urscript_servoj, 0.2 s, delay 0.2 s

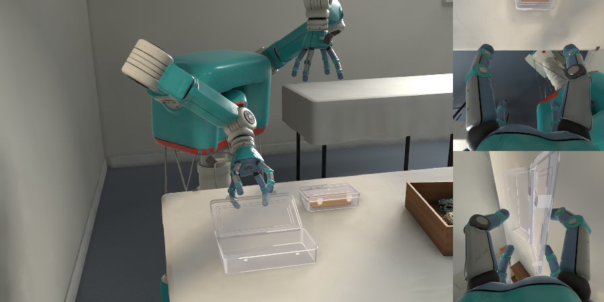R joints 105 80 -122 133 40 -83 -3, 450 -433 97, 53 -54 -65, 18 82 -54, 82, tips 0 -48 123, 48 0 123, 0 47 123, -47 0 123. L joints 122 25 -70 71 -64 103 -13, 418 -29 332, 0 0 -100, 0 -100 0, 126, tips 0 73 123, 73 0 123, 0 -73 123, -73 0 123. Torso joints 327. Camera 1031 -1319 528, -57 77 -29, 81 58 -4
servoj([1.8360, 1.4045, -2.1350, 2.3254, 0.7030, -1.4462, -0.0597]) # right
rq_move(90) # right
set_thumb([0.000, -0.048, 0.123]) # right
set_index([0.048, 0.000, 0.123]) # right
set_middle([0.000, 0.047, 0.123]) # right
set_ring([-0.047, 0.000, 0.123]) # right
servoj([2.1255, 0.4339, -1.2177, 1.2427, -1.1250, 1.7949, -0.2259]) # left
rq_move(0) # left
set_thumb([0.000, 0.073, 0.123]) # left
set_index([0.073, 0.000, 0.123]) # left
set_middle([0.000, -0.073, 0.123]) # left
set_ring([-0.073, 0.000, 0.123]) # left
set_torso([0.327])

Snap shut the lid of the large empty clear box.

servoj([1.9511, 1.5381, -2.0706, 2.0149, 1.0912, -1.1897, -0.5757]) # right
set_middle([0.000, 0.048, 0.123]) # right
set_ring([-0.048, 0.000, 0.123]) # right
servoj([2.1255, 0.4333, -1.2178, 1.2413, -1.1253, 1.7950, -0.2267]) # left
